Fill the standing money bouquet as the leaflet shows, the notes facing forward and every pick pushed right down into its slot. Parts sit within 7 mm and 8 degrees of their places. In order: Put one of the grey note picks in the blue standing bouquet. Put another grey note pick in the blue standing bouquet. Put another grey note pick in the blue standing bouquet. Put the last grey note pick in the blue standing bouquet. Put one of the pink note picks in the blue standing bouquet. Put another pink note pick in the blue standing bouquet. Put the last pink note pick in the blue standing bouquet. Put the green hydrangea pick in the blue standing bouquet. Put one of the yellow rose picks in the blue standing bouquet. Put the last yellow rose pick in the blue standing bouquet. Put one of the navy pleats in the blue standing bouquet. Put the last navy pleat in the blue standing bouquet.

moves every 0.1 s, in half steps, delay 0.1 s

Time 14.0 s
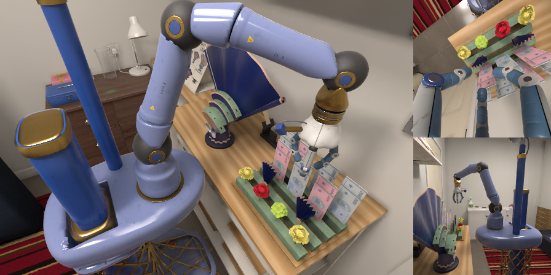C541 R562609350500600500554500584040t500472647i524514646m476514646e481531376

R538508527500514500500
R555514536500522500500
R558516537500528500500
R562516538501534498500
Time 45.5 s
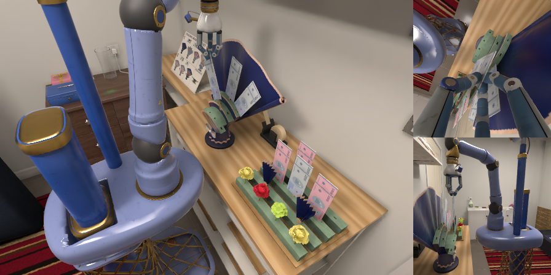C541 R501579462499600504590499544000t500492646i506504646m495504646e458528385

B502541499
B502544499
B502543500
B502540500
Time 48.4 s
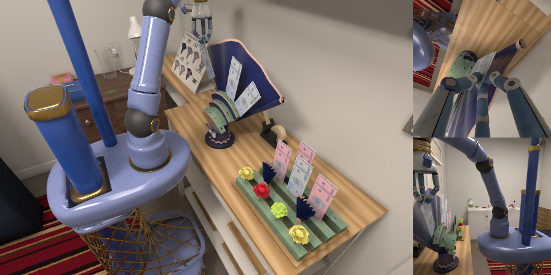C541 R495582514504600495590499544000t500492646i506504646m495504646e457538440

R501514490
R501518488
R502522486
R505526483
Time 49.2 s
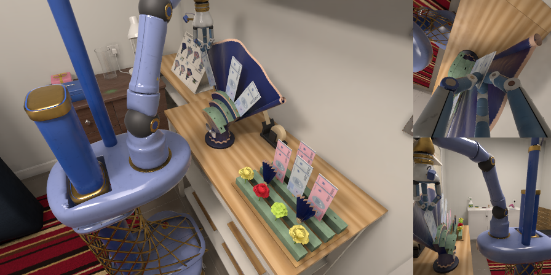C541 R497591510505600496590498544000t500492646i506504646m495504646e456535435

R501516488
R498506493501500496500
hold
hold
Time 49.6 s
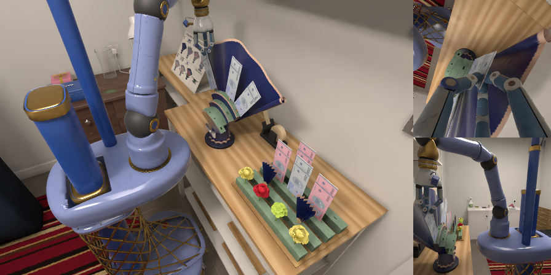C541 R498593508509600498589493544000t500492646i506504646m495504646e454533431

R499506498t500510495i488493492m512492492
R499504498t500503499i496497498m504497498
R498504499t500499500i501500500m499500500
R496502499t500499500i501500500m499501500
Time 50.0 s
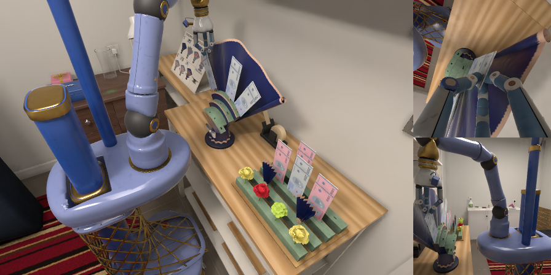C541 R498593508509600498589493544000t500492646i507504646m495505646e454533431

Rt500499499i501501499m498501499
R496498499t500498499i501501499m498501499
R496496501t500495500i505503500m494503500
R494496500t500487500i510505501m489505501
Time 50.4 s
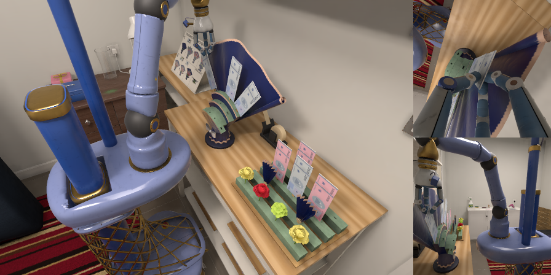C541 R498593508509600497590493544004t500489646i508506646m493506646e454533432

R491490504t500484500i514507500m485507501
R489480509i512506500m487506500
R487470517t500494500
R485466517m496502500
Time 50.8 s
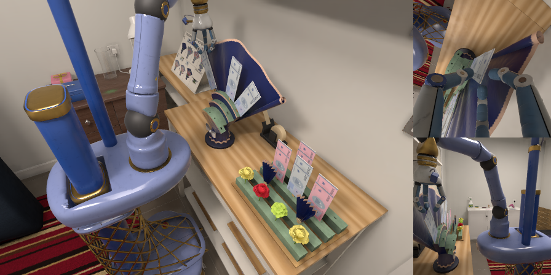C541 R497590509509600497590493544032t500474646i520512646m480512646e454534433

R480468497
R479474471502500501500
R488478439503500503500
R499486413503500503500
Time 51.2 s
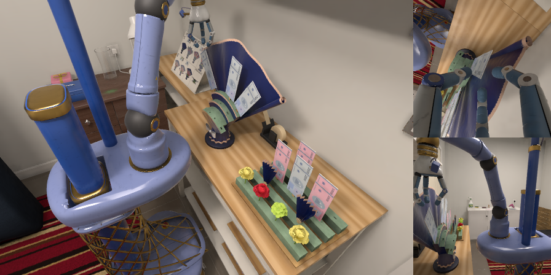C541 R494583509509600498589493544039t500472646i524514646m476514646e453533432

R509496397503500503500
R517502391503500503500
R524510388503498503500
R528516388503498503500
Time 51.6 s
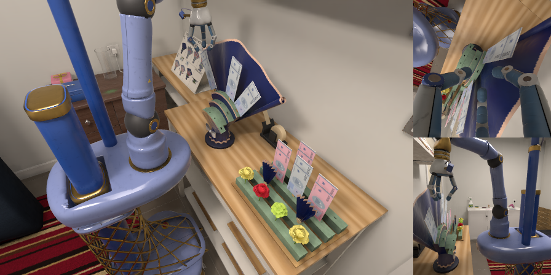C541 R496582492507600501590493544039t500472646i524514646m476514646e446528415

R532518390503500503500
R535520393
R538522396501500502500
R540522397501500502500
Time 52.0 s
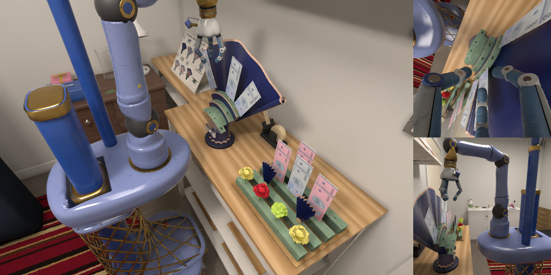C541 R504585467505600505589493544039t500472646i524514646m476514646e439526401

R543522396501500502500
R543522396503498503500
R544524398503498503500
R546524399501500502500
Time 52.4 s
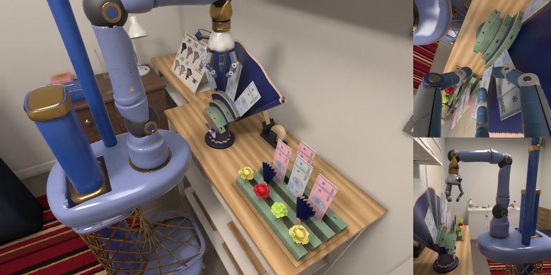C541 R513590445503600508589494545039t500472646i524514646m476514646e435527396

R546524399501500502500
R548524401501500502500
R551526402501500502500
R555526405501498502500
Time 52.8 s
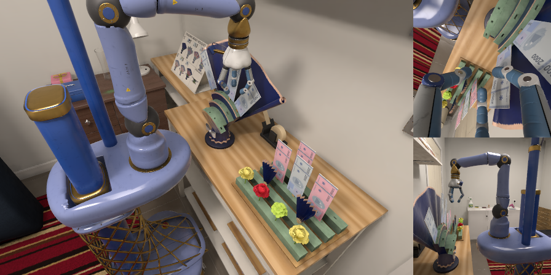C541 R522595426501599510589495545039t500472646i524514646m476514646e438527397

R558528408503498503500
R561530411501500502500
R569534415501502502500
R573536420501502502500
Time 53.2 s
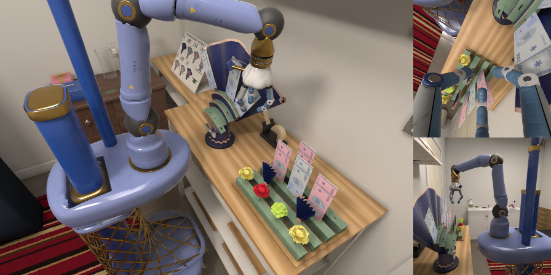C541 R536601404498599513589496546039t500472646i524514646m476514646e451527402

R580540428501500502500
R582542433501500502500
R586542436501502502500
R585542438
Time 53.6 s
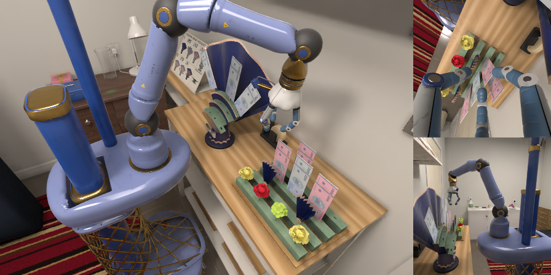C541 R553608388495599514589498545039t500472646i524514646m476514646e474534405

R580544441499502502500
R572546447501500502500
R555548459
R534544474
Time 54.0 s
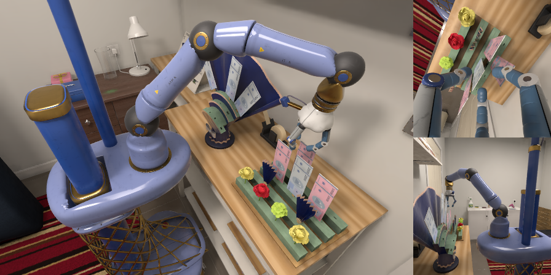C541 R570616376492599515589501545039t500472646i524514646m476514646e496549398

R513526489501502498500
hold
hold
R496502501
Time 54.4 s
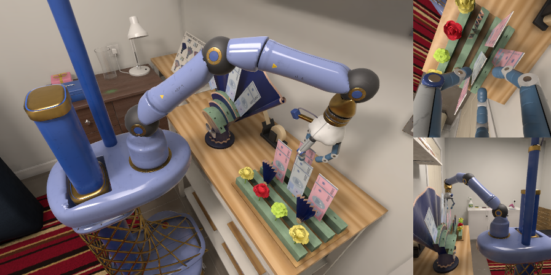C541 R575622372492598516590500544039t500472646i524514646m476514646e501554395

hold
hold
R496502501
R495502503
hold
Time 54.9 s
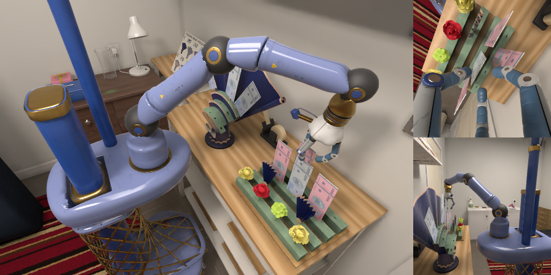C541 R575622372492598516590500544039t500472646i524514646m476514646e501554395

hold
hold
R496518499500498500500t500505500i496498500m504498500
R497536497
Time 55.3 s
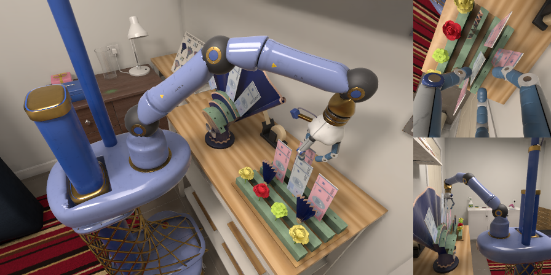C541 R575622372492598516590500544039t500472646i524514646m476514646e501554395

R499544498t500505500i496498500m504498500e535542509
R498540499t500505500i496498500m504497500
R498526501t500505500i496498500m504497500
R496512499t500505500i496498500
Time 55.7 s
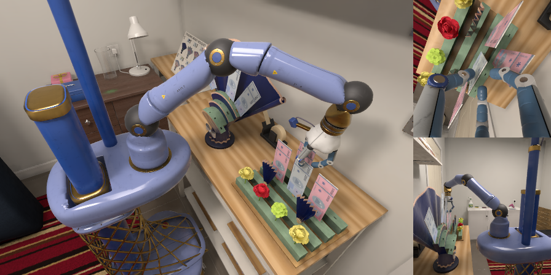C541 R576630372492598516589500545029t500478646i520511646m481512646e503556396

R498504499t500505500i496497500m504498500
Rt500505500i496497500m504498500
Rt500505500i496497500m504498500
Rt500505500i496498500m504498500
